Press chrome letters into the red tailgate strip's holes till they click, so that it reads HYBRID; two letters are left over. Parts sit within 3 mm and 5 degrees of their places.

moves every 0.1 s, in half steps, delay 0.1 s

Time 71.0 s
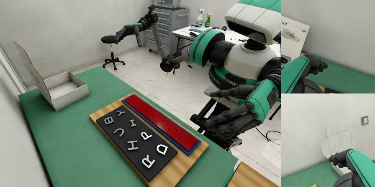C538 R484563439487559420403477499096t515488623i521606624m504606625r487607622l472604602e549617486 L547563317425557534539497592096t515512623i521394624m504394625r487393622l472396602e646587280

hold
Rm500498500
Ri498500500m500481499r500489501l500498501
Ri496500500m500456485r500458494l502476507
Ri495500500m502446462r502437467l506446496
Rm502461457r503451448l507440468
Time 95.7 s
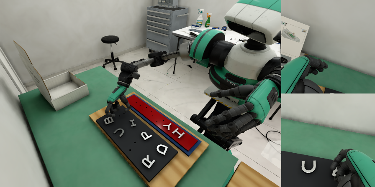C538 R472623367522590461413501451029t516517607i516578607m506543574r490540566l478539559e525601470 L547563317425557534539497592096t515512623i521394624m504394625r487393622l472396602e646587280

R453510516497506500500
R470508510
R487506504
hold
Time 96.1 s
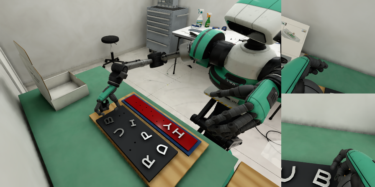C538 R463625370522589459411500454029t516517607i516578607m506543574r490540566l478539559e524601468 L547563317425557534539497592096t515512623i521394624m504394625r487393622l472396602e646587280

hold
hold
R499504493
R496512484
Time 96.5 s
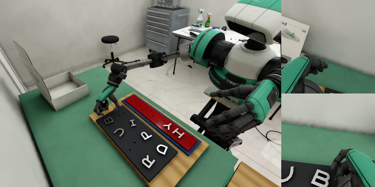C538 R463626370521589459411500454029t516517607i516578607m506543574r490540566l478539559e524602468 L547563317425557534539497592096t515512623i521394624m504394625r487393622l472396602e646587280

R494520477
R496524476
R497522483
R499518493
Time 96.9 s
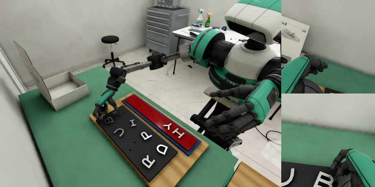C538 R462630365522589459411500454029t516517607i516578607m506543574r490540566l478539559e524604463 L547563316425558534539497592096t515512623i521394624m504394625r487393622l472396602e646587280

R500516500
R501514501
R500510500
hold
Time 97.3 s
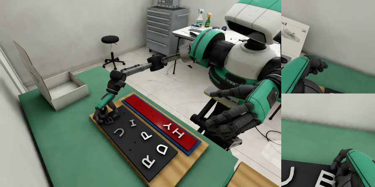C538 R462633365521589459411500454029t516517607i516578607m506543574r490540566l478539559e524605463 L547563317425557534539497592096t515512623i521394624m504394625r487393622l472396602e646587280

hold
hold
Rt501505500i501495500
hold
Ri500495500
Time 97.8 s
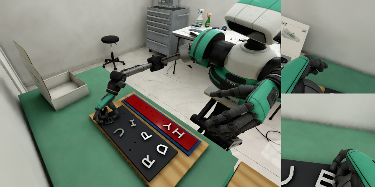C538 R462633365521589459411500454024t517520607i517574608m506543574r490540566l478539559e524605463 L547563317425557534539497592096t515512623i521394624m504394625r487393622l472396602e646587280

Rt500503500i500495500
Ri500495500
Rt499497500i500499500
Rt500501499i501497499m500500499r500500499l501500499
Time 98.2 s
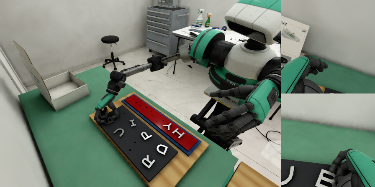C538 R462633365521589459411500454021t516521607i517570608m506543574r490540566l478539559e524605463 L547563317425557534539497592096t515512623i521394624m504394625r487393622l472396602e646587280

Rt500506498i501494497m500500497r500500497l501500497
Rt501509498i501492497
Ri501493497m500500497r500500497l501500497
R501496499t501510497i502490497m500500497r500500497e496492504
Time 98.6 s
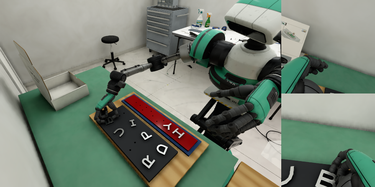C538 R462633365521589459411500454020t517522607i517570607m506543571r490540563l479539556e524605463 L547563317425557534539497592096t515512623i521394624m504394625r487393622l472396602e646587280

R501488499t500507498i501493498m500500497r500500497l500500498e496490504
R501478501t500504498i500495499m500500497r500500497l500500498
R501470501m500500497r500500497l500500498
R511472500m500500497r500501498l500501498
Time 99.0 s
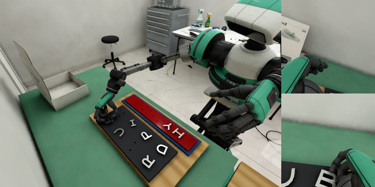C538 R462630365521589459411500454020t517522607i517570608m506544567r491540559l479539554e523603464 L547563317425557534539497592096t515512623i521394624m504394625r487393622l472396602e646587280

R531476500501496501500m500500497
R558482501501492501500
R583486501500490500500t500504499m500501499r499501499l500501499
R602488500499488499500i501494498m500501499
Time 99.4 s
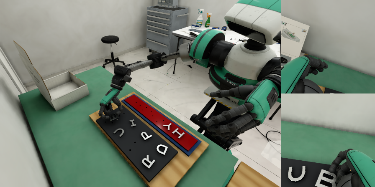C538 R473625365522589461413500450020t517522607i517570608m506544564r490541558l479541552e525602469 L547563316425557534539497592096t515512623i521394624m504394625r487393622l472396602e646587280

R610492499499486499500t500505498i501493497l500501499
R612496501500484500500t500506498i501492497r500501499
R612498501500484500500t500507498i501491497
R613500499500486500500t500508497r500501499
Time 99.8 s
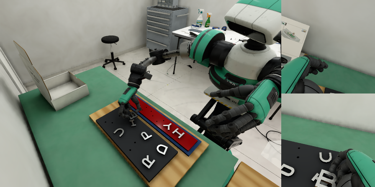C538 R496624366525589463419499442020t517522607i517570608m506545563r490542557l478542551e529599479 L547563317425557534539497592096t515512623i521394624m504394625r487393622l472396602e646587280

R613504499499486499500t501510497i502490496r500501499
R602510500499486499500
R585514500501488499500
R562516500501492499500t500508497i501491496m500501499
